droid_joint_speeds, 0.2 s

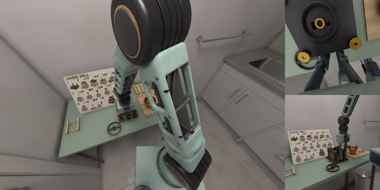R joints -42 26 -2 129 3 25 19, 313 237 61, 0 1 -100, 32 -95 0, 20. Torso joints 379. Base. Camera -3 135 690, 64 0 -77, 0 -100 0

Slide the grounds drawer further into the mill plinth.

[-0.01, 0.00, -0.01, 0.00, -0.01, 0.00, 0.01, 0.75, 0.000, 0.000, 0.000, 0.00]
